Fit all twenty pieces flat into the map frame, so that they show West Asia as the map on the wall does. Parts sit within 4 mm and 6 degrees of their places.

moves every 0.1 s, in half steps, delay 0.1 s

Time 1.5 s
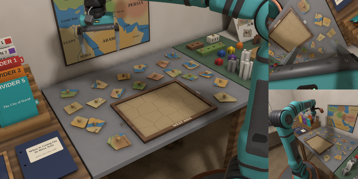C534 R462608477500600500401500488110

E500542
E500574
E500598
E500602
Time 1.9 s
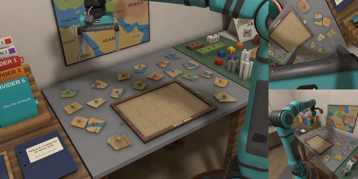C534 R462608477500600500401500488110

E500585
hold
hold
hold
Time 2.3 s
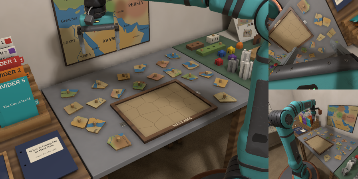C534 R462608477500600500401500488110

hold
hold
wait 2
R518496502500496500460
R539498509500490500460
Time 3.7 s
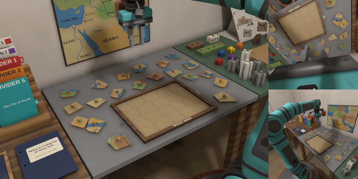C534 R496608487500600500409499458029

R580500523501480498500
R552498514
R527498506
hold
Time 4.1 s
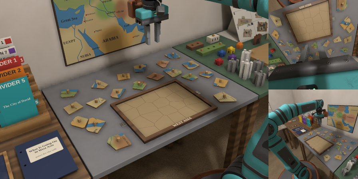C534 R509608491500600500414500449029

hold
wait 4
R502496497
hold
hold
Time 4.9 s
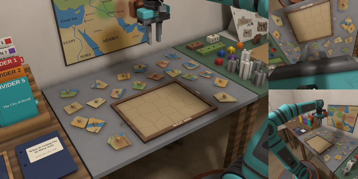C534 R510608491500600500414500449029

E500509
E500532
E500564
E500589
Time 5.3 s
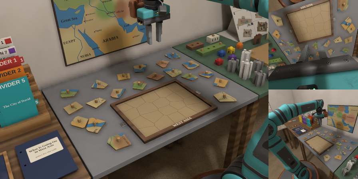C534 R510608491500600500414500449029

E500597
E500582
E500552
hold
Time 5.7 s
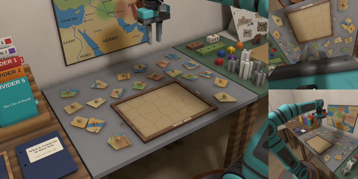C534 R510608491500600500414500449029

hold
hold
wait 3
R489510498
R472528500
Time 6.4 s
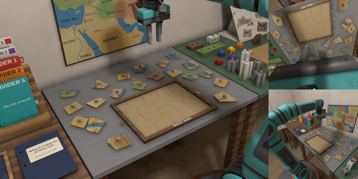C534 R510608491500600500414500449029

R443560501
R417588502500502500500
R398608502
R390616502500504500500
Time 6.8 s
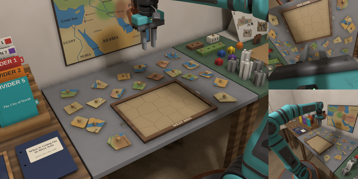C534 R503615492500600500414500449029

R388620501
R386620501501504503500
R386622501501504503500
R386620502501504503500
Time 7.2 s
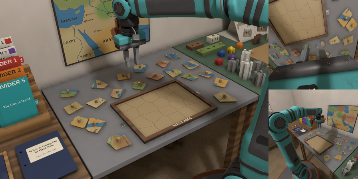C534 R486634492501600500413501450029

R386620502499504502500
R387618501499504502500
R387612502
R390602502502504501500
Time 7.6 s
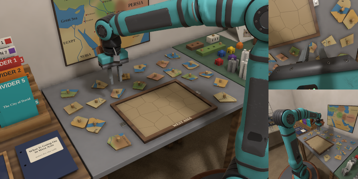C534 R468653493501600500412500452029

R402578502
R419554502
R443528502499502502500
R464514499
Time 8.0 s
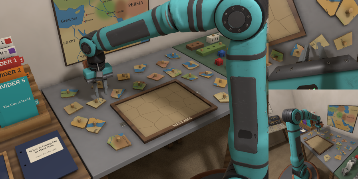C534 R452667493501600500411501454029

R482508500
R494506499
hold
hold
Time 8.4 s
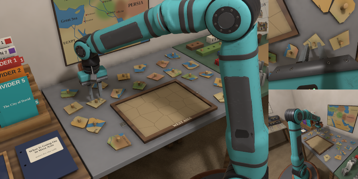C534 R447670493500600500411500454029

hold
hold
R500512500
R499526502
R499532502
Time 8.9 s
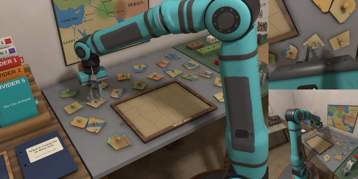C534 R447670494500600500411500454029

R500528500
R503516499
R503508499
hold
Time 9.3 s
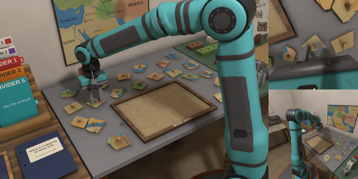C534 R446675494500600500411500454029

R501498498502500501471
hold
hold
hold
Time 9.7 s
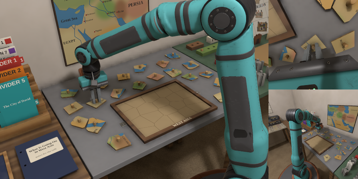C534 R446676494500600500411500454011

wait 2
R503470499
R504446497
R518434487500504500500
R536440469500508500500
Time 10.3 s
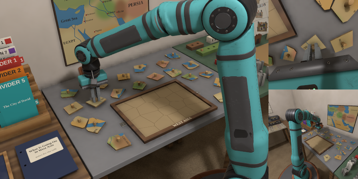C534 R446673494500600500411500454011

R572460438500514500500
R603476410500520500500
R627488390500526500500
R638494379498528499500
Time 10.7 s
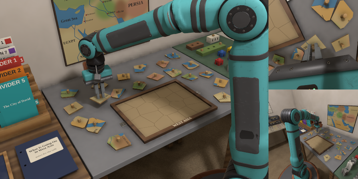C534 R455666487500600500408500460011

R641496378498528499500
R643498377498528499500
R643498377500528500500
R641502378500528500500
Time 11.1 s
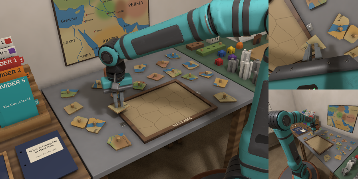C534 R476665468500600500403500474011

R625510391500526498500
R605520410498522498500
R572524436498516498500
R547524459
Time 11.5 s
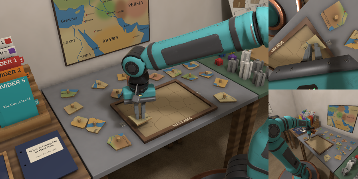C534 R496666451500600501401500488011

R524520476
R511516489
hold
hold
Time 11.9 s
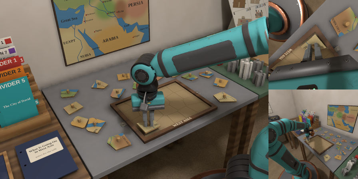C534 R502670446500600500400500492011

hold
hold
R500502496
R500508496500502500500
R500514496
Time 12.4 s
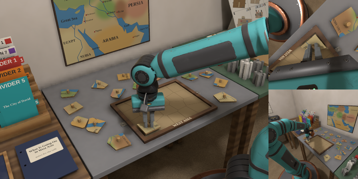C534 R502671446500600500400500492011

R500518496
R500516494
R501512492
R501508492
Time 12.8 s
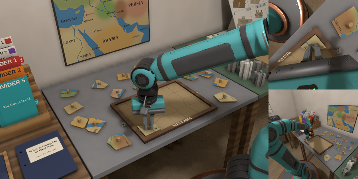C534 R502674445500600500400500493011

hold
hold
hold
R500500496500500500512
hold
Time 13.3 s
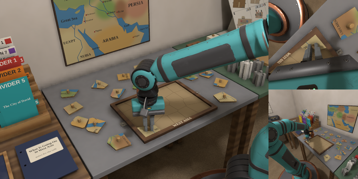C534 R502674445500600500400500493011

hold
hold
R500486500500500500506
R500468500
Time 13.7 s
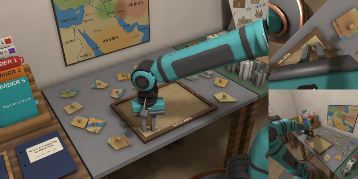C534 R502675445500600500400500493029

R492454501
R476454504
R441464512500502500500
R400478521
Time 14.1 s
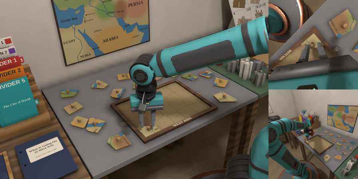C534 R500669445500600500400500493029

R366490528500504500500
R347496533
R339498534
R338498534500504502500
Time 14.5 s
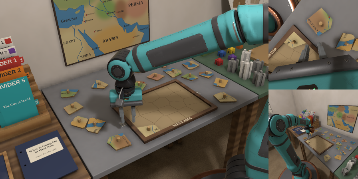C534 R480667450501600500400501494029

R348502531
R368510527
R401514521
R435514515
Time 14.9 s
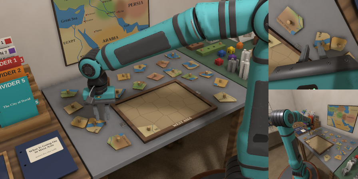C534 R457668455501600500400500496029

R464510508
R484508503
R494506500
R500504498500502500500
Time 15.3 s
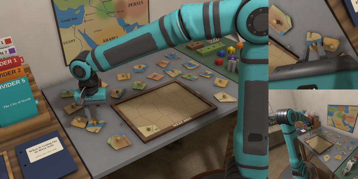C534 R450670456500600500400500496029

hold
R502498498
hold
hold
R500512502
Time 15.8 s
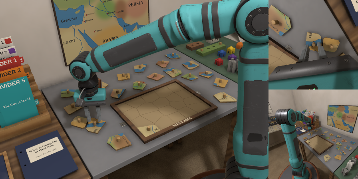C534 R450670456500600500400500497029

R498526502
R500532502
R500528500
hold
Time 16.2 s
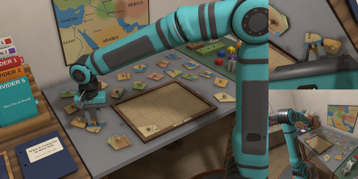C534 R450674457500600499400500497029

hold
hold
R502498498502500500472
hold
